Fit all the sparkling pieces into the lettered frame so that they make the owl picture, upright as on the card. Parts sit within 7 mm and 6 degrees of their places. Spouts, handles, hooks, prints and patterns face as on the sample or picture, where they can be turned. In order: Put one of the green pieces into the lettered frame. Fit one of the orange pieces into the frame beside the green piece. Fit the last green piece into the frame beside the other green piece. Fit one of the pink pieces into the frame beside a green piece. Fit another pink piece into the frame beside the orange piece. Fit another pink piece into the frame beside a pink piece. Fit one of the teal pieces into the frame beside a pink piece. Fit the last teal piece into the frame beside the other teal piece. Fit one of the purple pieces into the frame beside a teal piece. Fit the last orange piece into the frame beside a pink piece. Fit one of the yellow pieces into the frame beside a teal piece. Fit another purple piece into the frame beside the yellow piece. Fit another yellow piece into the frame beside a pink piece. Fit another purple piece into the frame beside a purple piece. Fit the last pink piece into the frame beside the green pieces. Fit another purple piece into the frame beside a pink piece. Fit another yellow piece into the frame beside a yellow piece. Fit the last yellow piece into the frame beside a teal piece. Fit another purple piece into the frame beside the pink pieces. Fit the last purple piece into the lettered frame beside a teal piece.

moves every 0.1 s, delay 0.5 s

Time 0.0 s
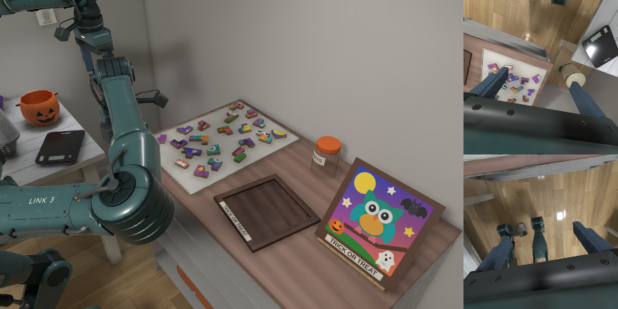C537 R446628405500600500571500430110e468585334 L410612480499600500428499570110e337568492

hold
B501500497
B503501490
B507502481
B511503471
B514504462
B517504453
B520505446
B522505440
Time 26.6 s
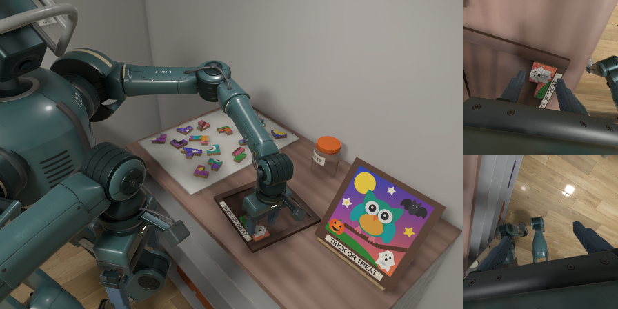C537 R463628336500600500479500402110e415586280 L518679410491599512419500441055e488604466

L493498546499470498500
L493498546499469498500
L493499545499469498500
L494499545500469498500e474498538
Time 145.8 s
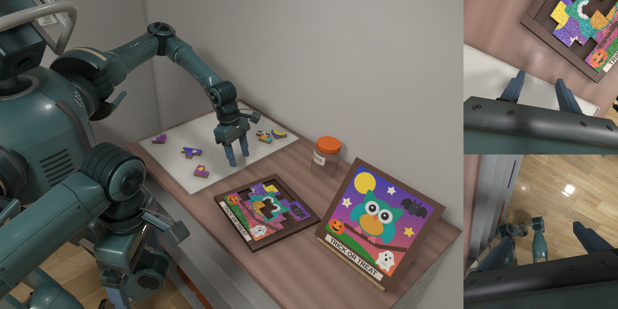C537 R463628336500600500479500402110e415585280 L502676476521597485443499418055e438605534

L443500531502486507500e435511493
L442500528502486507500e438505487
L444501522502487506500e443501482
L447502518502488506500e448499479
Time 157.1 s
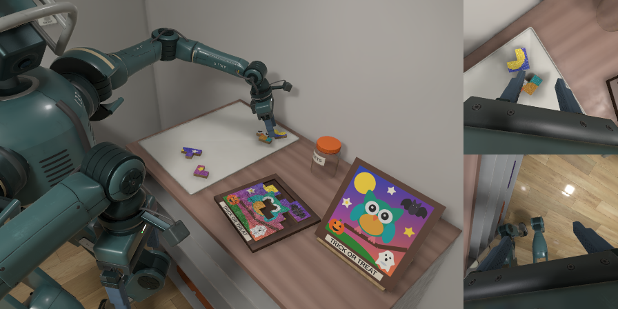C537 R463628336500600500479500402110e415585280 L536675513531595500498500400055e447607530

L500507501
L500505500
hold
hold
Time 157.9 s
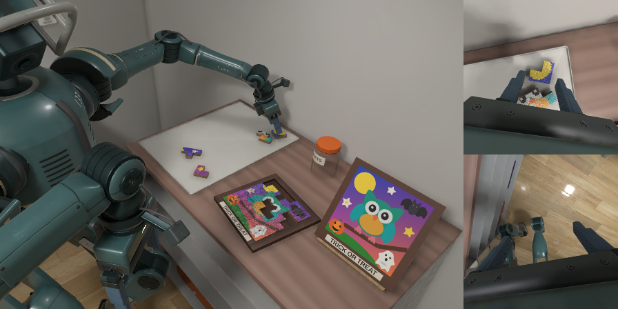C537 R463628336500600500479500402110e415585280 L539680521534594509526500403055e449609529

L500510500500500499500
L500507500
hold
hold
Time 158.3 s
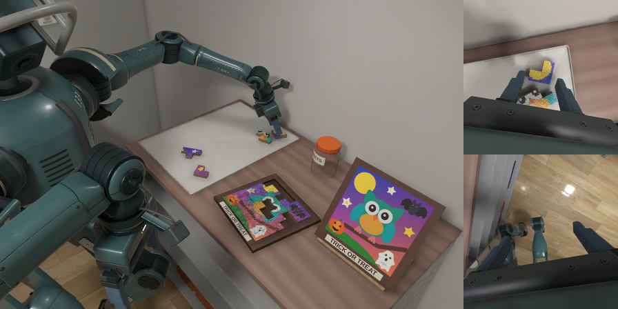C537 R463628336500600500479500402110e415585280 L538682521533594510527500404055e449609529

L500499500500500500487
hold
hold
hold
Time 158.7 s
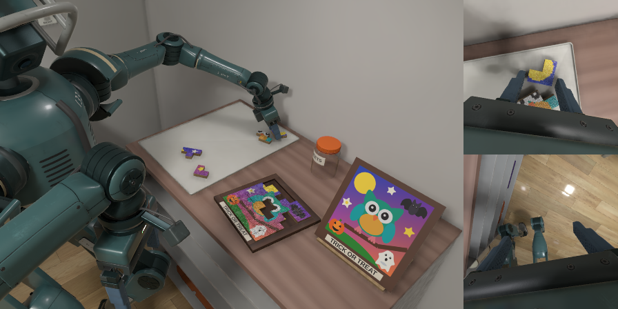C537 R463628336500600500479500402110e415585280 L538685521534593510527500404055e450610529

L500500500500500500497
hold
hold
L500492500
L500484500
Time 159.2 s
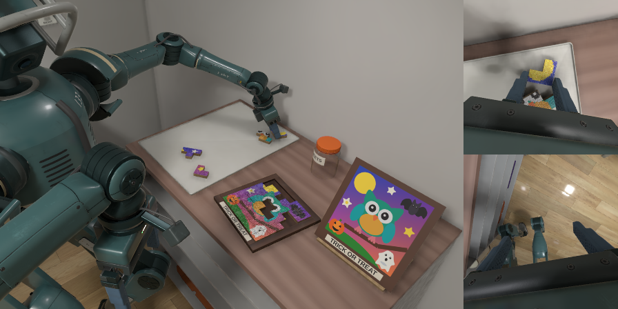C537 R463628336500600500479500402110e415585280 L538685521534594510527500404044e450610529

L499484497500504500500
L498491493501509500500
L498494488500515500500
L497494483500520500500
L495496479500525500500
L494497476500529500500
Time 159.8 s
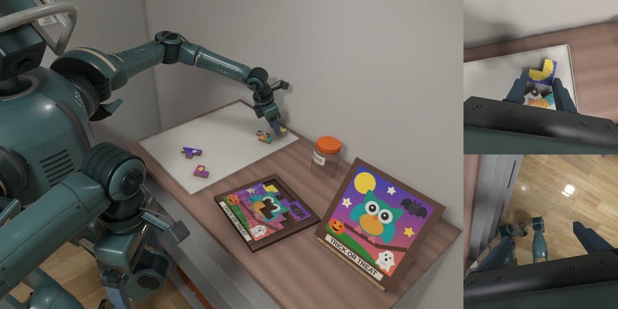C537 R463628336500600500479500402110e415585280 L538680521534594509524500403044e448609529

L494499474500531500500e499497501
L495499472500532500500e502496499
L495499472500533500500
L495500472500533500500
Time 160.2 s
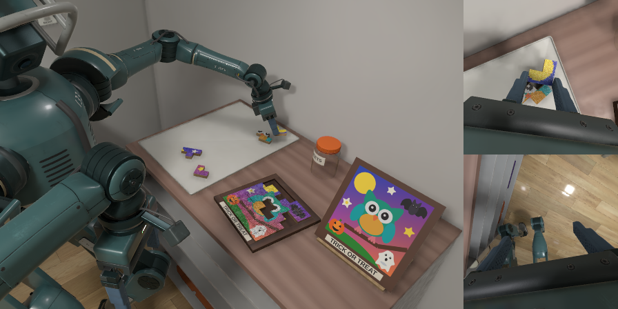C537 R463628336500600500479500402110e415585280 L537678513535594499495501400044e446608531

L495500473500533500500
L496499473500533500500
L496499472500533500500
L496500473500533500500
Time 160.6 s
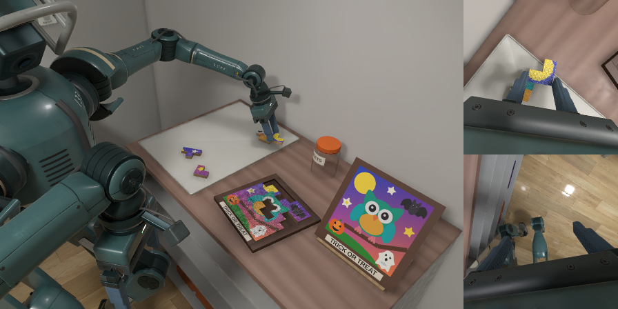C537 R463628336500600500479500402110e415585280 L534677501530594482449500414044e447608530

L497499474500533500500
L498499474500533500500
L498500474500533500500
L499500475500533500500
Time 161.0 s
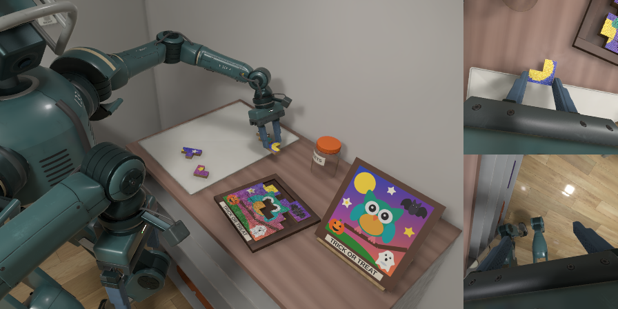C537 R463628336500600500479500402110e415585280 L532677489518593469414500450044e452609527

L500499476500533500500e522500478
L500499476500533500500e524498475
L501499476500533500500
L502500477500532500500
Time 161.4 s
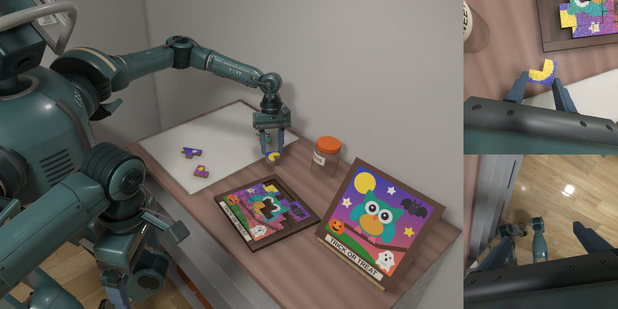C537 R463628336500600500479500402110e415585280 L531677478500593464400499498044e461611520

L503501478500531499500
L502502480501528499500
L502503484501524500500
L503503487500519500500
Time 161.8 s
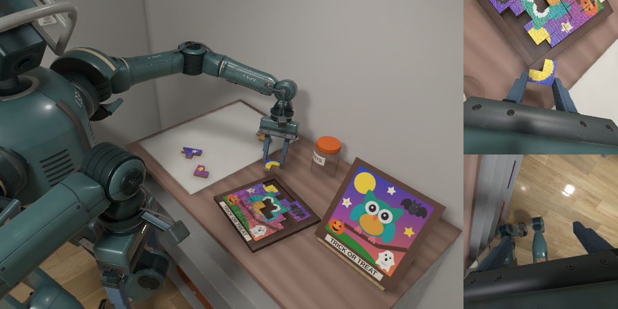C537 R463628336500600500479500402110e415585280 L531676467482593468412499547044e472611509

L502505491500513500500
L501507495500509500500
L501508498
L501508499
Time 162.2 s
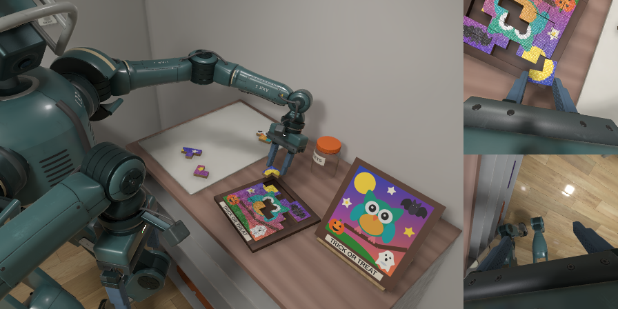C537 R463628336500600500479500402110e415585280 L532677458471593479439499580044e480612496

L500505500
hold
hold
hold
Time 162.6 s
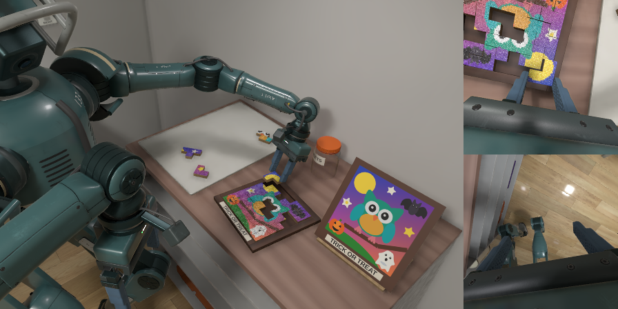C537 R463628336500600500479500402110e415585280 L533680456467593483452499588044e482614491

L500501500
L500503500501500499500
L500504500
L500504500
L500503499
L499502498
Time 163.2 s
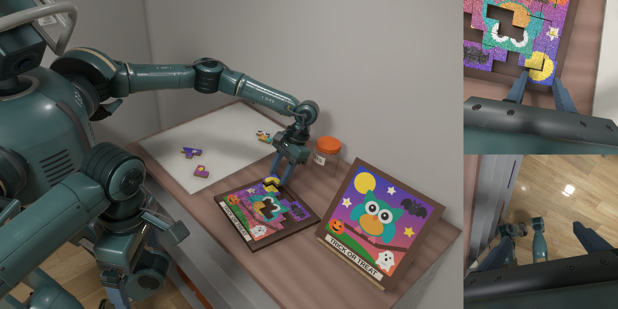C537 R463628336500600500479500402110e415585280 L533681455468593483452499587044e482615491

L499502499
L499503500
L500505500
L500506500
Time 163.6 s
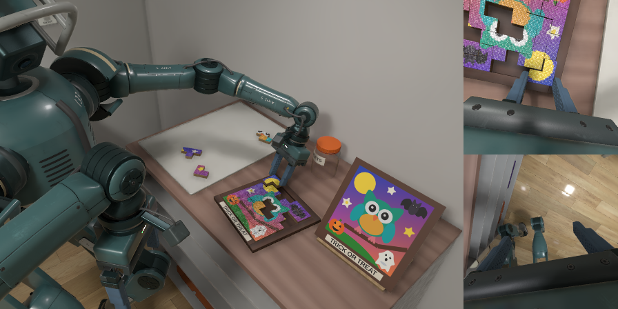C537 R463628336500600500479500402110e415585280 L533683455468593484451499587044e482615491

hold
hold
L500501501500500500504
hold
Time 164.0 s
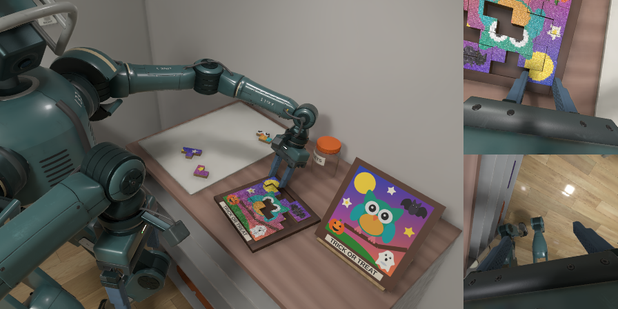C537 R463628336500600500479500402110e415585280 L533684455469593484451499587044e482616490

hold
hold
hold
hold
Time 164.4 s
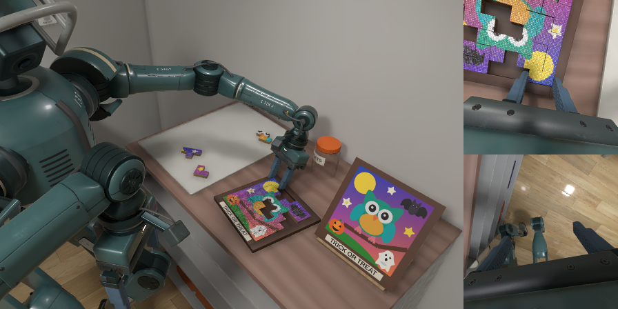C537 R463628336500600500479500402110e415585280 L533685455468593484452499587044e482616490

L500492500
L500484501500500500507
L500484507500499499500
L499490515501496498500
L499493526502493496500
L498494534503492495500
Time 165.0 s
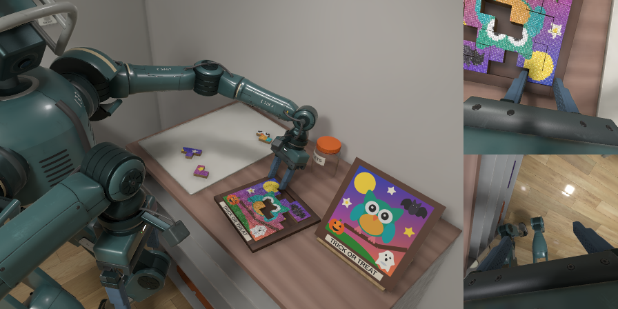C537 R463628336500600500479500402110e415585280 L533684455468593484452499587048e482616491

L496495543505490494500
L496496550506488493500
L496497554506487492500
L496498556507486492500e473491531
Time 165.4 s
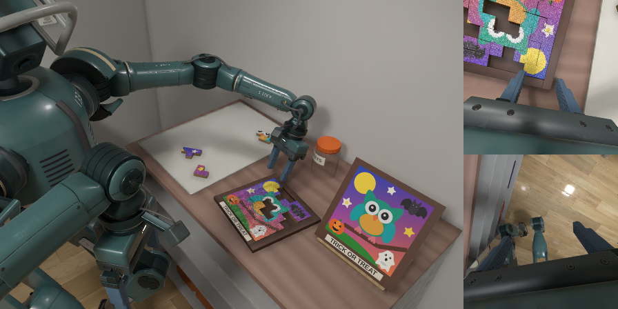C537 R463628336500600500479500402110e415585280 L532679462473595484447499585055e479612498

L496499554507487494500
L496500550506488495500
L497502542506490495500
L497503533505492496500
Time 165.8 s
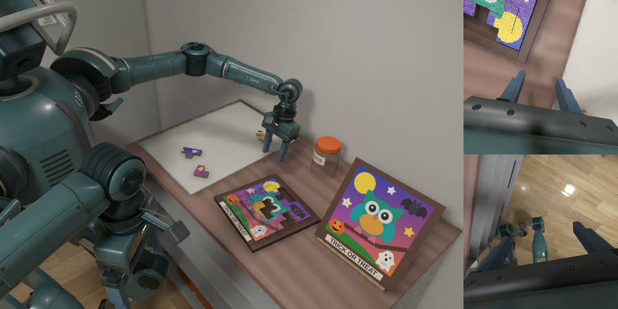C537 R463628336500600500479500402110e415585280 L531677483486598488433499574055e469610513

L498505524504494498500
L499506516503496499500
L499507507
L500508502
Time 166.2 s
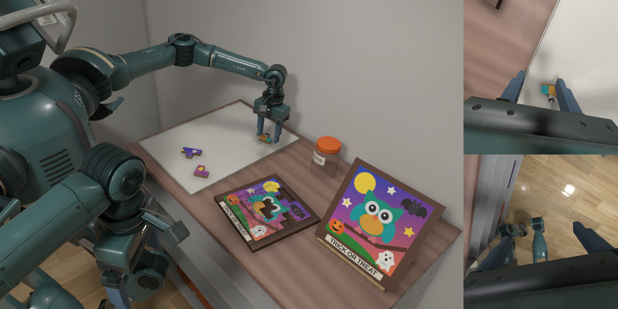C537 R463628336500600500479500402110e415585280 L529677505496600496420499560055e459608522

L500505500500500499500
hold
L500500500500500500500
hold
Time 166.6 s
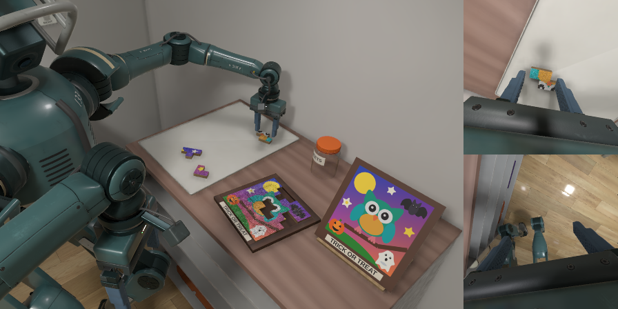C537 R463628336500600500479500402110e415585280 L528679512498600500416498555055e457608524

hold
L500505499
L500511499
L500513500
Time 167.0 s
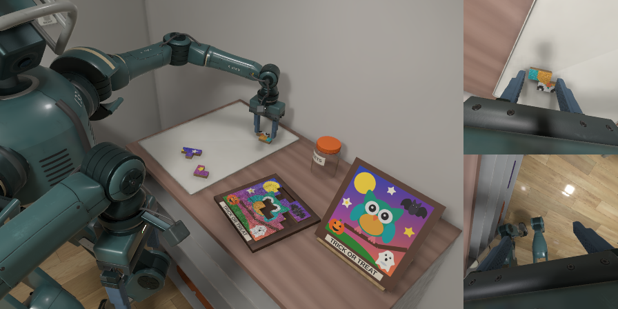C537 R463628336500600500479500402110e415585280 L528680512499600500416499555055e457608524

L500510500
L500505500
hold
hold
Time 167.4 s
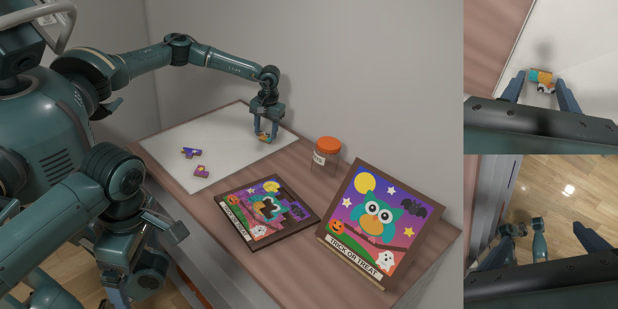C537 R463628336500600500479500402110e415585280 L528683512499600500416499555055e457609524

L500500500500500500487
hold
hold
hold
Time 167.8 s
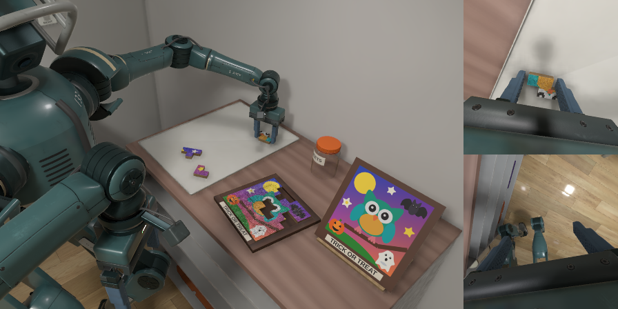C537 R463628336500600500479500402110e415585280 L528686512499600500416499555055e458610523

hold
L500500500500500500497
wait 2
L500492500
L500484499
L499484493500501500500
L499490484500502500500
L498494472500504500500
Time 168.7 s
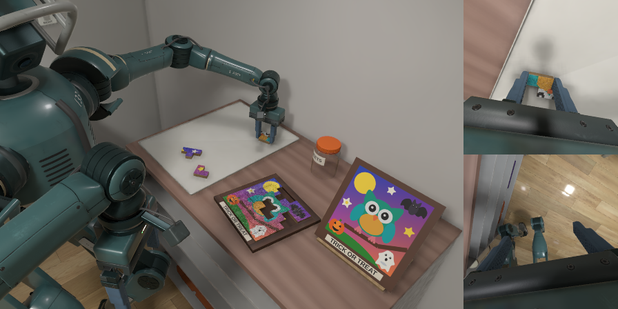C537 R463628336500600500479500402110e415585280 L528686512499600500416499555044e458610523

L497495462500506500500
L497495454500508500500e511497492
L497497447500509501500e515495488
L496498442500509501500
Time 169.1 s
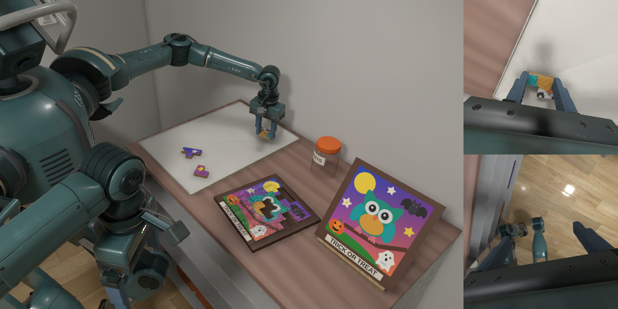C537 R463628336500600500479500402110e415585280 L528680510499600500417499556044e457609524

L496498439500509500500
L496498439499510500500
L495499439499510500500
L495500438500510500500
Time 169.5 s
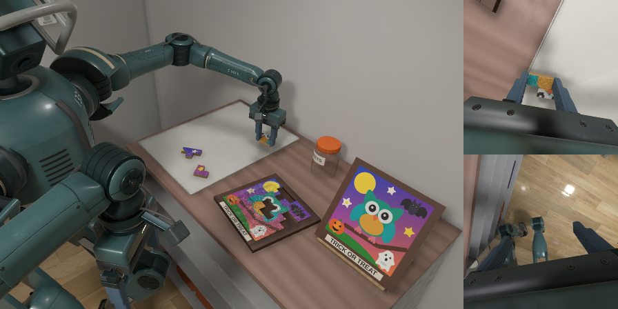C537 R463628336500600500479500402110e415585280 L527678492499600501423499564044e461607520

L496500439500510500500
L497500442500509500500
L497500448500508500500
L497502456499507500500e515500469
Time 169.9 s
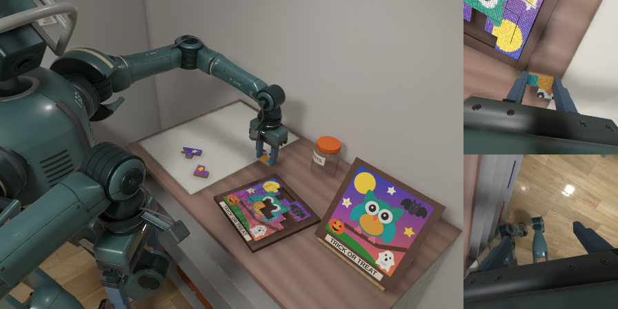C537 R463628336500600500479500402110e415585280 L525677465499600500433499574044e471608511

L497504465499506500500
L498505475500504500500
L499506484500502500500
L500507492
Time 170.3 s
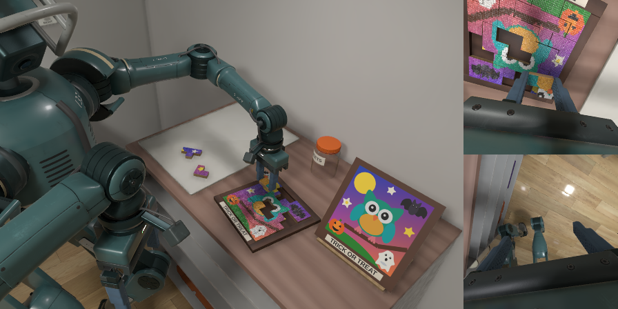C537 R463628336500600500479500402110e415585280 L524677439499600501445498583044e481609495

L500508498
hold
L500502501
hold
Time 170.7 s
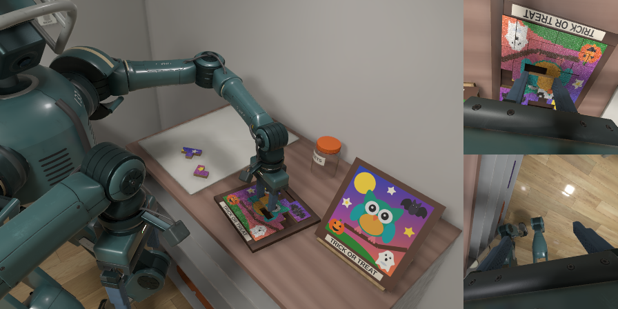C537 R463628336500600500479500402110e415585280 L523679425499600501451498587044e484610486

L500500500
hold
L500500500500501500500
L501501500
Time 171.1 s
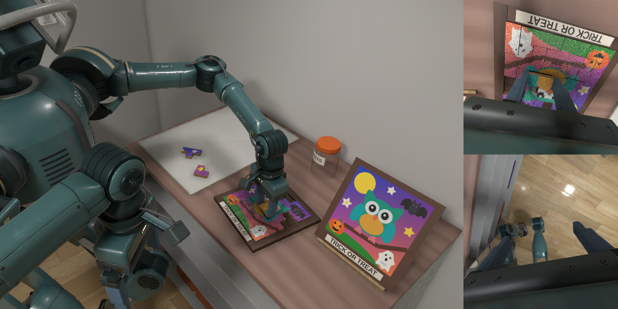C537 R463628336500600500479500402110e415585280 L523681424499600501451499587044e484611486

L501504500
L500507499
L500507500
L500506500
hold
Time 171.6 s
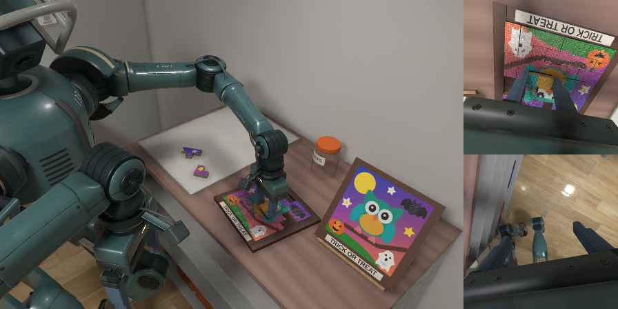C537 R463628336500600500479500402110e415585280 L523682424499600501452499588044e484611486

hold
hold
L500500500500500499504
hold
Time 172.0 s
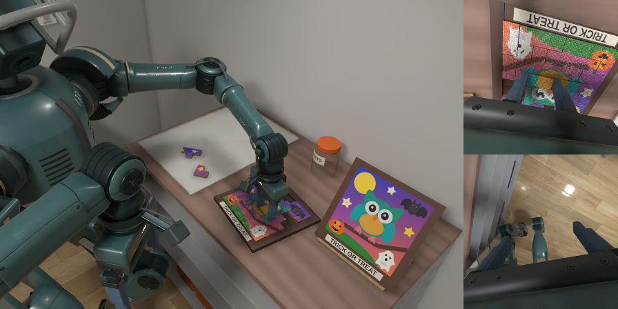C537 R463628336500600500479500402110e415585280 L523685424499600501452499588044e484612485

hold
hold
hold
hold
L500491500
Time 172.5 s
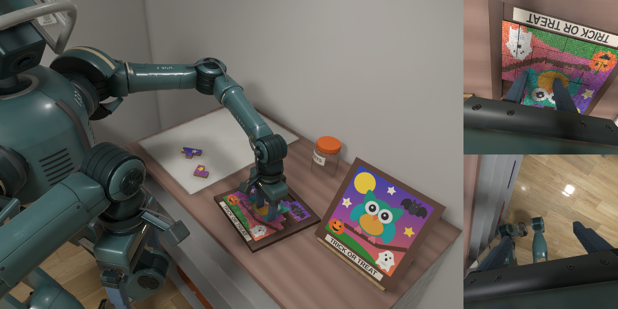C537 R463628336500600500479500402110e415585280 L523685424500600501452499588048e484612485

L499484501500500500507
L494485505500502500500
L489490510500505501500
L483493517500509501500
L476495523500512500500
L470496528500514500500
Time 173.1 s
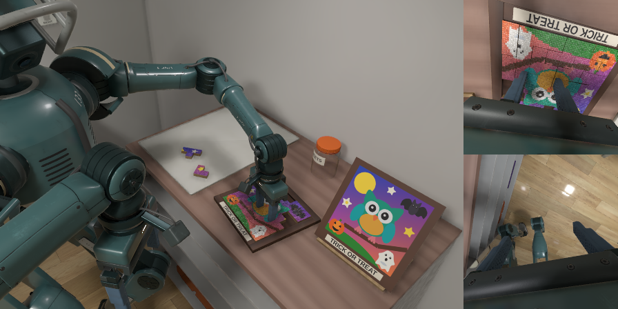C537 R463628336500600500479500402110e415585280 L523682424500600501452499588048e484611486

L466496532500516500500
L462498535500518500500
L461499537500519501500
L460499538500519501500
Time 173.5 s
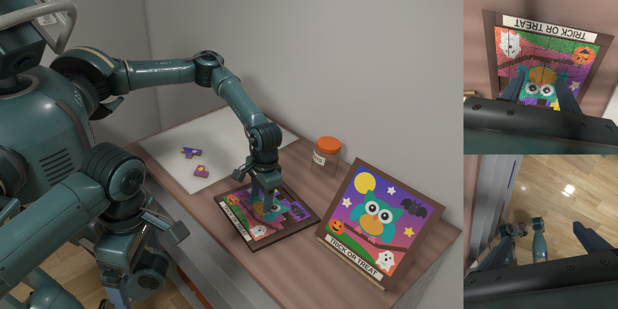C537 R463628336500600500479500402110e415585279 L517678430499600501461499592055e480609496

L460499538500519501500
L462500536501518501500
L466501533501516500500
L471502527500514500500
